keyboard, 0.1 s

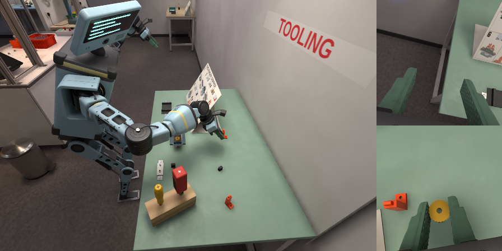R 182 642 656, 60 80 -3, 0 -5 -100, 24. L -225 404 1331, 65 76 6, 9 0 -100, 58. Base. Camera 1590, 1 66 75, 100 -1 0

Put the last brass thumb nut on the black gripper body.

R> a18 r11 w11 e2 j1 x24
